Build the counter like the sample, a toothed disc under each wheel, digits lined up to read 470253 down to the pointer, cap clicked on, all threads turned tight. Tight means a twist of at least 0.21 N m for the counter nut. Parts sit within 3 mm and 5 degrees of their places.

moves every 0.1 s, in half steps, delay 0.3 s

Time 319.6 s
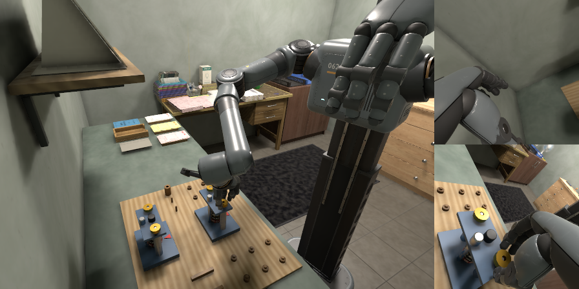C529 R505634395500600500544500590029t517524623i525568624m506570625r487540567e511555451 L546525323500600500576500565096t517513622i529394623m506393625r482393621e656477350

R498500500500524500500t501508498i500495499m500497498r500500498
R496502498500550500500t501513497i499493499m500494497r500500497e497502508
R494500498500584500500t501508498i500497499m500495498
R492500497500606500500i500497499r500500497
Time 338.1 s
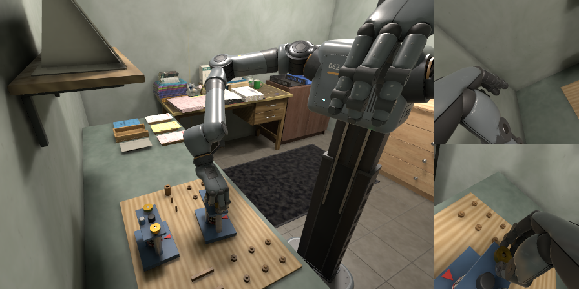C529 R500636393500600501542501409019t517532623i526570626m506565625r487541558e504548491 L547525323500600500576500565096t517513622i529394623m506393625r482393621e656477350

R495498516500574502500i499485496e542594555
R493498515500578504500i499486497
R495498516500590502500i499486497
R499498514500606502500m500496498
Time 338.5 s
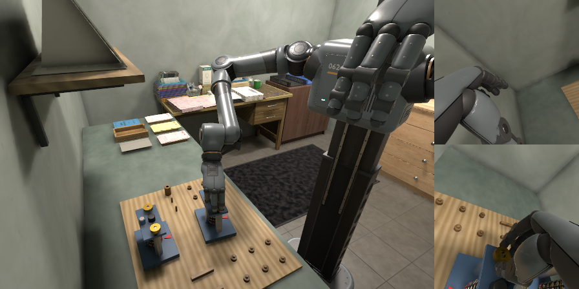C529 R500636394502600501496501400019t517531623i526570626m506564625r486543557e508554501 L546526323500600500576500565096t517513622i529394623m506393625r482393621e656477350

R505500508500614502500t500503499i499483495e535586461 L502498502
R508500507500614502500t501503499i498482495m500498500e533578436
R510500503502614500500e534574416
R514498499502610500500t501508498i499491498e531558404
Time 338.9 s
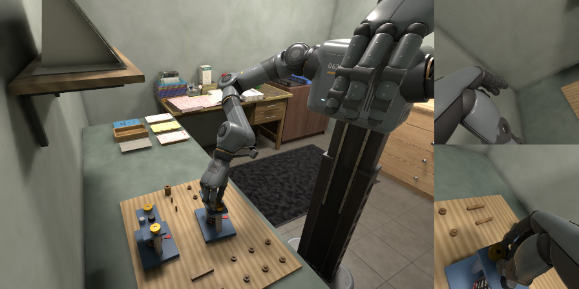C529 R500636396501600500434501425012t517535622i526570626m506558622r486543556e517573504 L546526323500600500576500565096t517513622i529394623m506393625r482393621e656477350

R514498497502574500500t502508498e520532427 L504500498
R510502499502530500500t503508498m500498500
Rt503502500i500495499m500500501
Rt503497501i500497499m500501501r500500502
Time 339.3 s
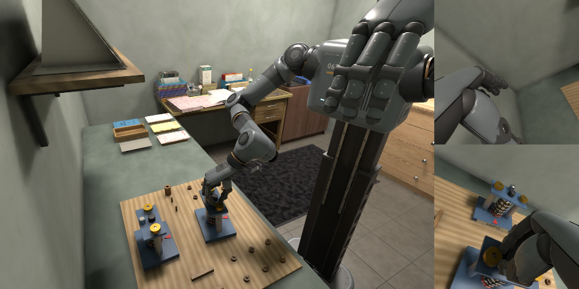C529 R501635397501600499400501500006t515536621i525560624m506557622r486543556e524588488 L546525323500600500576500565096t517513622i529394623m506393625r482393621e656477350

Rr500499503
R505494488t503495502i500499500m500503501r500499504 L498500500
R508480475t503490502i500505500m500508501r500499505
R506478474t503487502i501509500m500511501r500498507
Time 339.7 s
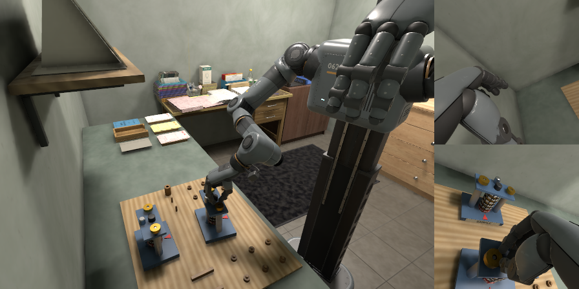C529 R501635396500600499401500513003t514539621i525561624m506557623r486543557e524589484 L547525323500600500576500565096t517513622i529394623m506393625r482393621e656477350

Rt501489501i501510500m500510501r500499506
hold
R500498500 L500500502
hold
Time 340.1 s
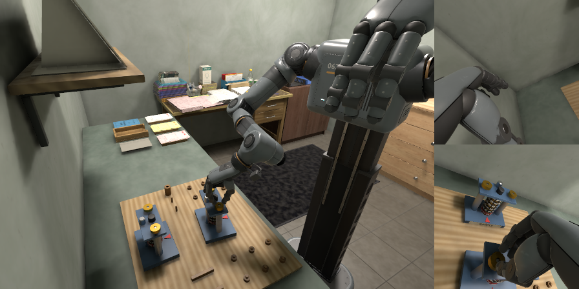C529 R502632393500600500401500513017t517530623i525564624m506564624r487541563e524589481 L546525323500600500576500565096t517513622i529394623m506393625r482393621e656477350

hold
R500500500500498500500
R498504500500460502500
R496510500500414502500e468456578
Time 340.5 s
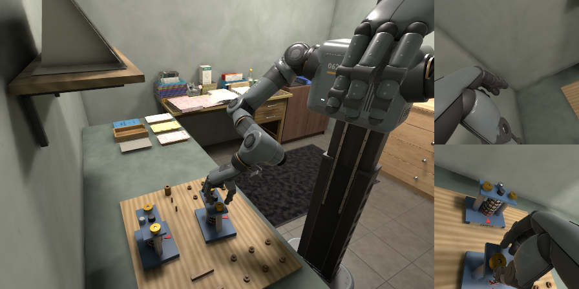C529 R502632393500600500401500512030t517524623i526571624m506570624r487540566e524589480 L546525323500600500576500565096t517513622i529394623m506393625r482393621e656477350

R494512502500390500500e461436593
R494508504500382500500e465428586
R496504500500380500500e467420568
R496500496500384500500
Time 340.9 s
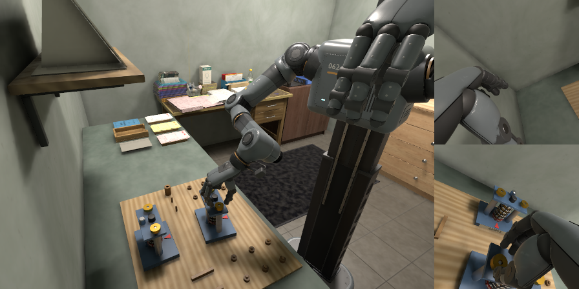C529 R501633392500600500402500482030t517524623i526571624m506570624r487540567e521585488 L547526323500600500576500565096t517513622i529394623m506393625r482393621e656477350

R497498492498396500500
R498498494498412498500
R496500496498422498500
R496500496498426500500
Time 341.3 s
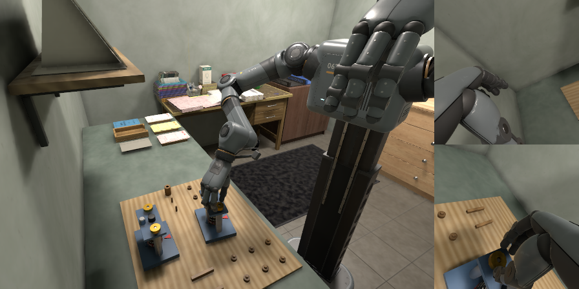C529 R500634392500600502451501413030t517524623i526571624m506570624r487540567e513568502 L546525324500600500576500565096t517513622i529394623m506393625r482393621e656477350

R496498496500430500500
R498498494500430500500
R500498494500422500500e498526452
R505500492500406500500
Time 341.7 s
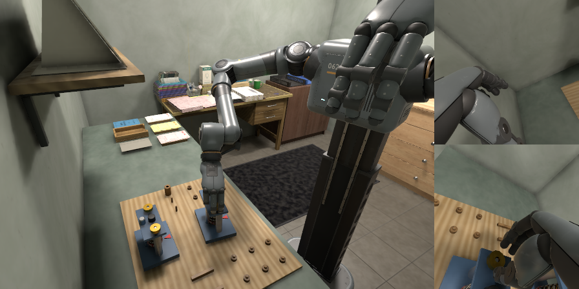C529 R499634391500600501510501400031t517523623i526571624m506570624r487540567e507554497 L546525323500600500576500565096t517513622i529394623m506393625r482393621e656477350

R506502494502392500500
R505498492502384500500
R506500494502382500500
R510500497502382500500e523500381
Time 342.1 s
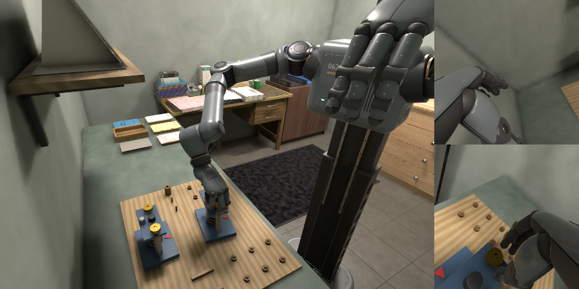C529 R499634390499600500564501424031t517523623i526571624m506570624r487540567e506556486 L546525323500600500576500565096t517513622i529394623m506393625r482393621e656477350

R510500499502382500500e529488388
R508500501502384502500e531488404
R506506504502384504500e530492426
R504510506502382504500i500499500
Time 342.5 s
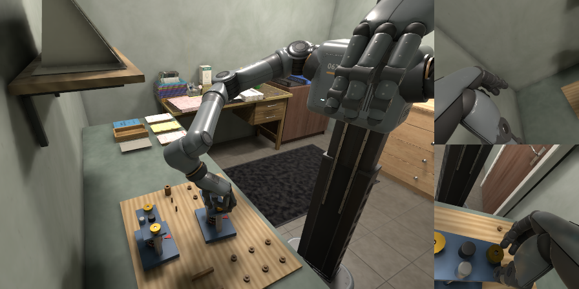C529 R501634389500600499600500500031t517523623i526571624m506570624r487540567e509559462 L546526323500600500576500565096t517513622i529394623m506393625r482393621e656477350

R502512506502400502500i500498500
R498508504502446502500i500496500
Ri499495500
R494502500i499494500
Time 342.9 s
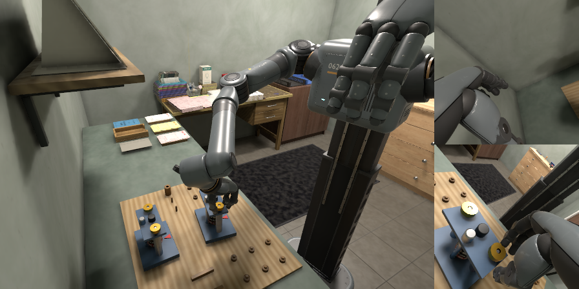C529 R503635389501600499564500577032t517523623i526574625m506570624r487540567e514558446 L547525323500600500576500565096t517513622i529394623m506393625r482393621e656477350

Ri499493500
hold
Ri499493499
Ri499492498
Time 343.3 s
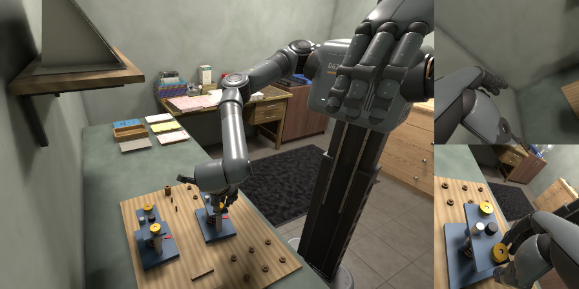C529 R503636390501600500543500590032t517523623i526573625m506570624r487540567e515558445 L547525323500600500576500565096t517513622i529394623m506393625r482393621e656477350

R496496498
R496490498
R492486505i499492498
R487486513
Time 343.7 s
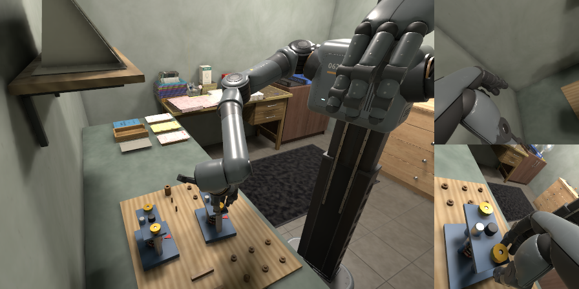C529 R504636390501600500544499590031t517523623i526572625m506570624r487540567e515558445 L547525324500600500576500565096t517513622i529394623m506393625r482393621e656477350

R489498511
R496510506i500497499
R500510502i500504501
R500506500i500505501
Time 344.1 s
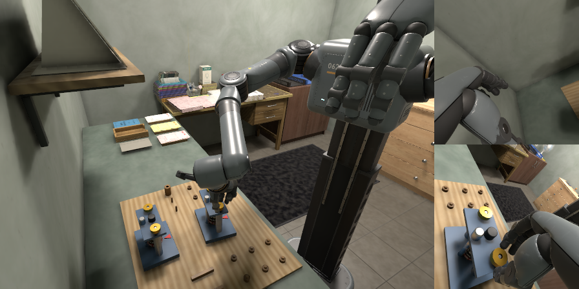C529 R502633391500600500544500590029t517523623i525567624m506570624r487540567e513556447 L546525323500600500576500565096t517513622i529394623m506393625r482393621e656477350

Ri500506501
Ri500503501
Rt500502500i500499500m500498500
R500502502t500505500i500496500m500495500
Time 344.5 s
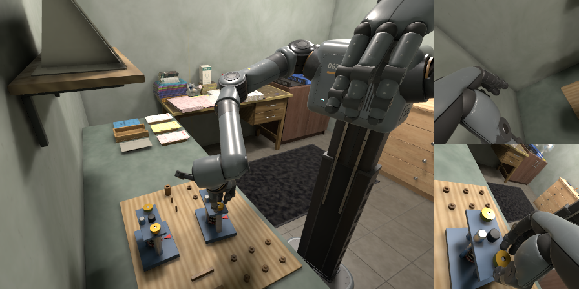C529 R502635392500600500544500590029t517523623i525568624m506570624r487540567e513557448 L546525323500600500576500565096t517513622i529394623m506393625r482393621e656477350

R500504504i500495500
R500504502t500504500i500496500m500495500
Rt500499500i500495500m500498500
R500502500500514500500t500501500i500499500m500499500
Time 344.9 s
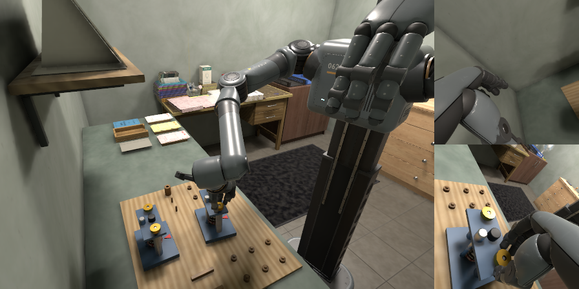C529 R502635392500600500544500590025t517526623i525568624m506567624r487540567e513557448 L546525323500600500576500565096t517513622i529394623m506393625r482393621e656477350

R500502500500532500500t500507498i500497499m500497498r500500499e498498500
R496500498500564500500t501514497i500496499m500495498r500500497
R494500496500594500500t502515496i500494498m500494497
R492500495500608500500i499493498m500493498r500500497
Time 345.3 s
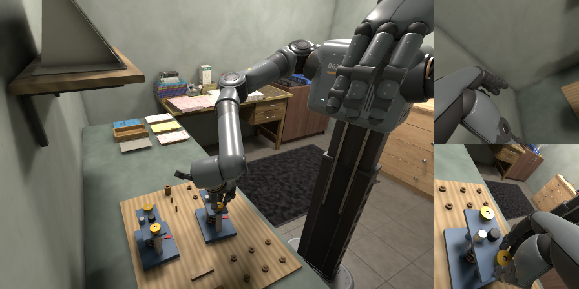C529 R502636392500600500550500586024t517525624i525565625m506566625r487540567e514558448 L547525323500600500576500565096t517513622i529394623m506393625r482393621e656477350

R490498497498612500500t502511497r500500497e473502566
R488498499498612500500i499491497m500491497e471496588
R486498499498612500500t501509498r500500497e474496600
R484498501498612500500e482494611
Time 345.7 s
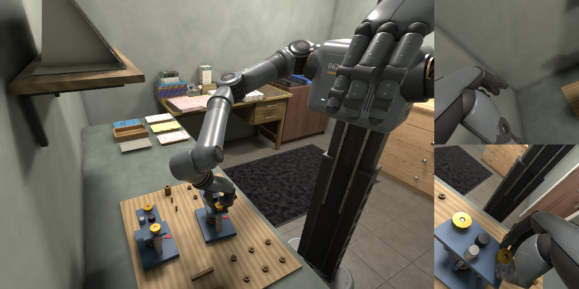C529 R501636392500600501594500534021t517530623i525567625m506567625r487541563e512559453 L547525323500600500576500565096t517513622i529394623m506393625r482393621e656477350

R484496501498612500500t500508498r500500497e488486611
R484498503498610502500e494476606
R485498509498606502500i499488498r500501498e499468596
R489496511498594502500e501466572
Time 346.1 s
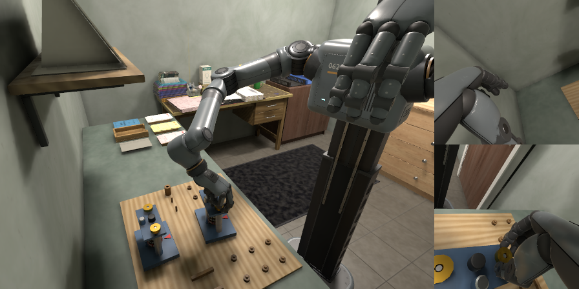C529 R500636392500600501588500453021t518531623i526569625m506567625r487541560e506558474 L547525323500600500576500565096t517513622i529394623m506393625r482393621e656477350

R491498513498580500500i499488497r500501499e506478559
R493498515498572500500i499488497r500501499e514510553 L496498506
R493498515498570500500t499507498i499489497r500501499e528550556
R495498514500574502500r500501499e544588554
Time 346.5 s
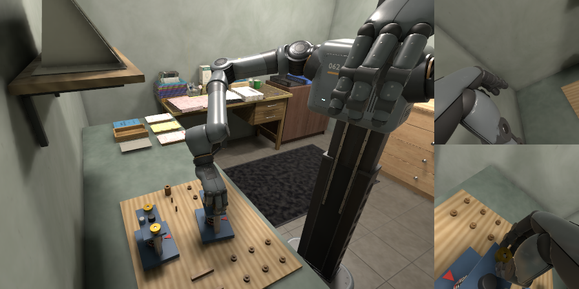C529 R499636392500600501534501406021t518531623i526569626m506567625r487541558e506553492 L547525323500600500576500565096t517513622i529394623m506393625r482393621e656477350

R495496516500580502500e557606542
R492496519500592502500i499488497e560602523
R495498518500604502500t499506498e556592496
R499500514500612502500m500494498e551586468
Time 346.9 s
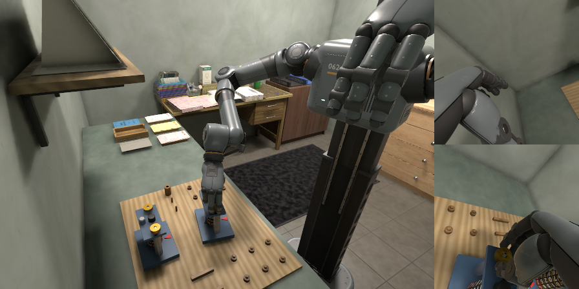C529 R500636393501600501481501402021t518531623i526570625m506567625r486543557e511563503 L546526323500600500576500565096t517513622i529394623m506393625r482393621e656477350

R507498511500614502500t500501500i499483496e547580441
R512496505502614502500t501505498i499487497m500499500e544572417 L506500500
R514496501502610500500t501505499e546562401 L506500498
R512496497502578502500t501505499i499493499m500498500e534540424 L506500496
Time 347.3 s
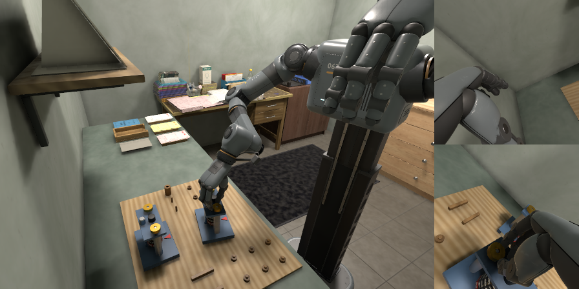C529 R498636395501600500417501444010t517537621i525568625m506559622r486543556e523583502 L546525323501600500576500565096t517513622i529394623m506393625r482393621e656477350

R510502499502534502500e515516463
Rt501499501i500495499m500498500
R506504502t502495502i500497499m500500501r500499502
Rr500499503
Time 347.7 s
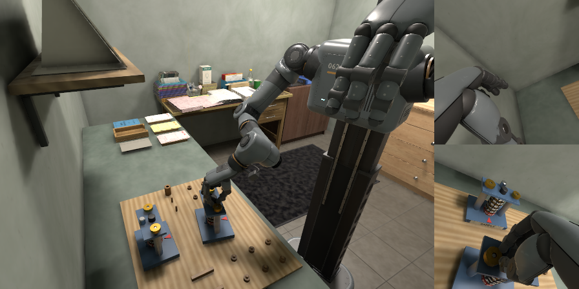C529 R500635395499600500400500507003t516541620i525562624m506559622r486543556e532595485 L547526323500600500576500565096t517513622i529394623m506393625r482393621e656477350

R506494500502500498500t502494502i500499499m500502501r500499504
R506480500t501489502i500503500m500507501r500499505 L502500498
R503478488t500486502i501507500m500510501r500498507
R498488476t500488501i501509501m500510501r500499506
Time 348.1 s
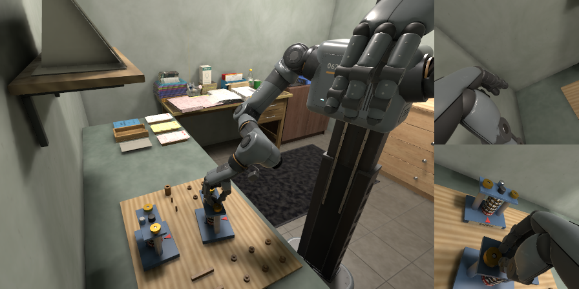C529 R500635395499600499400499508005t516539621i525562624m506559623r487542559e532596484 L546525323500600500576500565096t517513622i529394623m506393625r482393621e656477350

R498496478t500493501
L498500500
R500500498
hold
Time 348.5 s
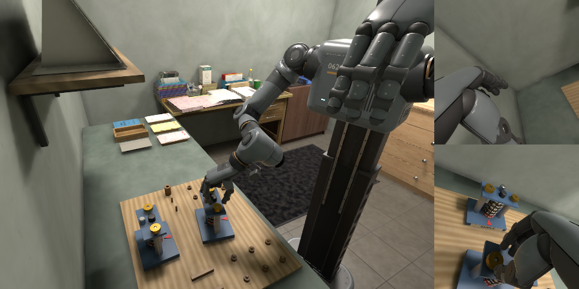C529 R501632392500600500400500508027t517525623i526569624m506569624r487540566e531595481 L547525323500600500576500565096t517513622i529394623m506393625r482393621e656477350

hold
hold
hold
R498504500500470500500
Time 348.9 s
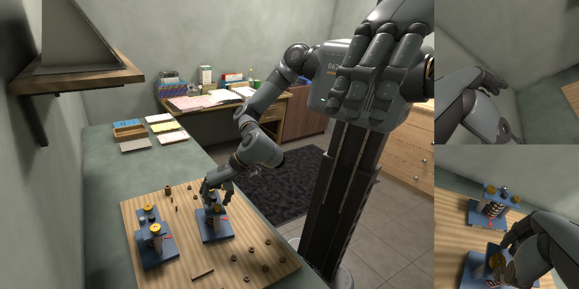C529 R501632391500600500400500507031t517523624i526570625m506570624r487540566e531595479 L547525323500600500576500565096t517513622i529394623m506393625r482393621e656477350

R496510500500430500500
R494512502500408502500e461456585
R494508502500402502500
R496502500498400500500
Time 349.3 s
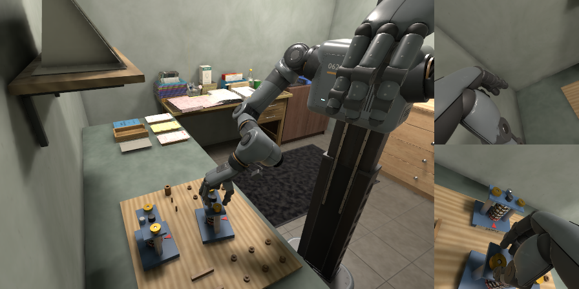C529 R500633391500600500400500492031t517523624i526570625m506570624r487540566e530595482 L547526323500600500576500565096t517513622i529394623m506393625r482393621e656477350

R496500496498400498500
R496504494500400500500
R497508492500402500500
R496508496498430500500
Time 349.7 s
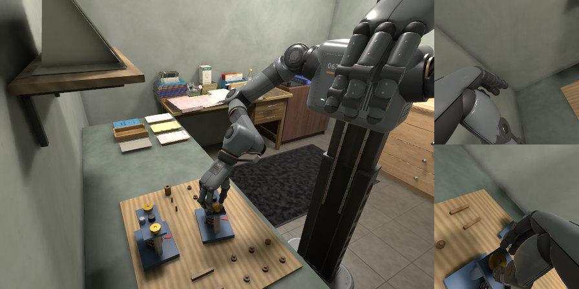C529 R499634391500600501431500427031t517523624i526570625m506570624r487540566e523584498 L546525324500600500576500565096t517513622i529394623m506393625r482393621e656477350

R496508498496470500500
R498510500
Rt499503499
Rt500504499
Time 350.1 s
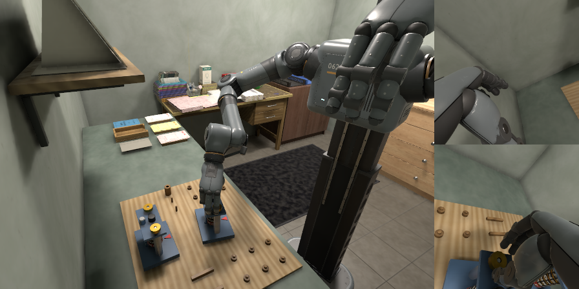C529 R498636390499600500483500401033t517521624i526570625m506570624r487540566e514570501 L547525323500600500576500565096t517513622i529394623m506393625r482393621e656477350

hold
hold
R500496498t501504500
R500490498
R502484500t501505500
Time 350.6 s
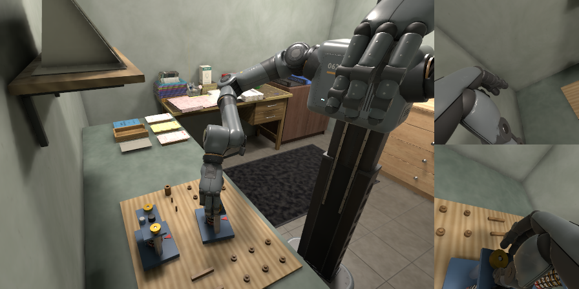C529 R498637390500600500484500401032t516522623i526570625m506570624r487540566e514570501 L546525323500600500576500565096t517513622i529394623m506393625r482393621e656477350

R506480502
R510490505
R512506507t500501500e500494506
R510514507t500498500e500498502
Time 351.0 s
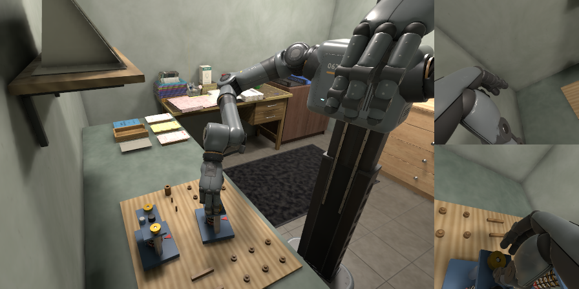C529 R498634390500600499484499401031t516523624i526570625m506570624r487540566e514569502 L546525323500600500576500565096t517513622i529394623m506393625r482393621e656477350

R502512504e502504500
R500510502
Rt500499500
Rt500499500
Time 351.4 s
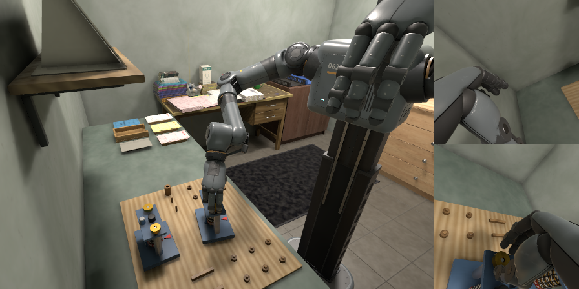C529 R500635392500600500484500401029t517525624i526570625m506570624r487540566e514568503 L547525323500600500576500565096t517513622i529394623m506393625r482393621e656477350

hold
Rt500501500i500499500m500499500
R500500500t500505500i500495500m500495500
R502502500
Rt500505500i500495500m500495500
Rt500502500i500498500m500499500
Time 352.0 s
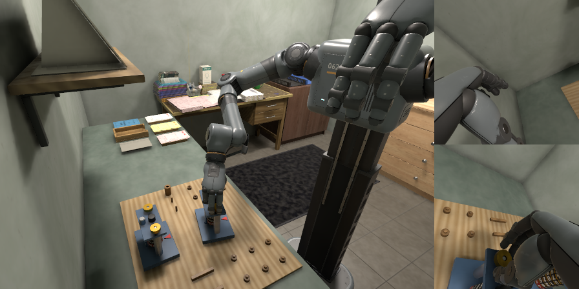C529 R500636392500600500484500401030t517524624i526570625m506570624r487540566e514569503 L547525323500600500576500565096t517513622i529394623m506393625r482393621e656477350

Rt502518495i499491498m500492497r500500499
Rt504533486i499483494m500485493r500500497
R502502502502510500500t506541480i498478491m500480490
R502500502502526500500t506539481r500500497
R502498504500544500500t506539481i498478492m500479491r500500497
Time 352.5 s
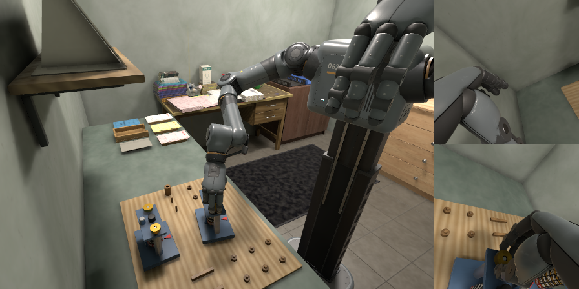C529 R500636392500600500484500401021t516528624i525566625m506566624r487540566e514569503 L546525323500600500576500565096t517513622i529394623m506393625r482393621e656477350

R502498504500556500500
R502498504500544500500m500479490r500500497
R500498504500520500500
R500498504500506500500t507538481i498477491m500478490r500500497
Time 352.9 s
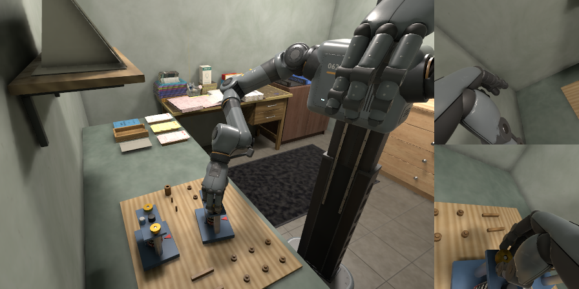C529 R501636392500600500461500408019t516531623i525566625m506566624r487541562e517574504 L546526323500600500576500565096t517513622i529394623m506393625r482393621e656477350

hold
hold
R502500506500518500500r500501498
R502500506500546500500
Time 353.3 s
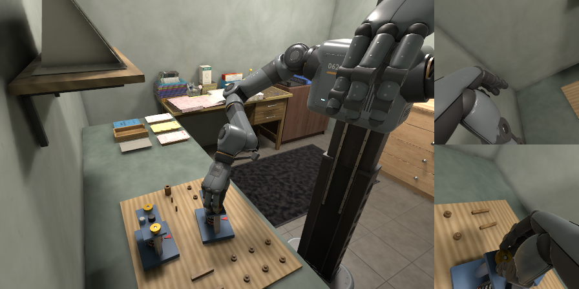C529 R501636392500600500448500415019t515531623i525566625m506566624r487541559e520579503 L546526323500600500576500565096t517513622i529394623m506393625r482393621e656477350

R503500508500562498500e526542476
R503498508502564498500i498476491r500502499e525540468
R505498508502546500500e518528473
R505498508502522500500
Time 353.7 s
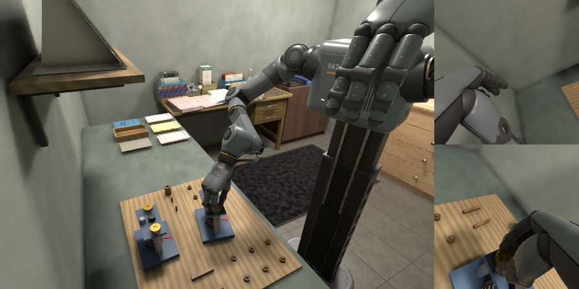C529 R501636392500600499431499428019t516531623i525567625m506566624r487541557e523583502 L546526323500600500576500565096t517513622i529394623m506393625r482393621e656477350

hold
R503498510
hold
R505500510500520500500
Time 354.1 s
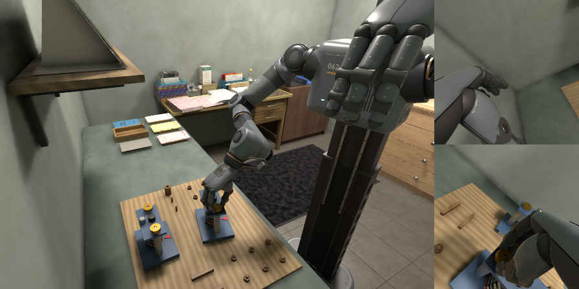C529 R501636392500600500414500449019t516532623i525567625m506566625r486543556e526589496 L546526322501600500576500565096t517513622i529394623m506393625r482393621e656477350

R505500510500546498500
R507500511502560498500t506536482
R507500511502564498500e524530446
R507500511502548498500e517518459
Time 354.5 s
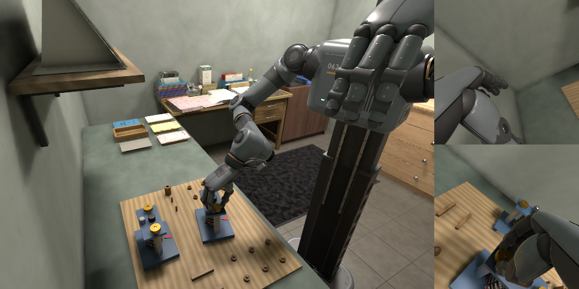C529 R501636392499600499409499458018t517532623i525567625m506566625r486543556e527590495 L546526323500600500576500565096t517513622i529394623m506393625r482393621e656477350

hold
hold
hold
R507500511502528498500
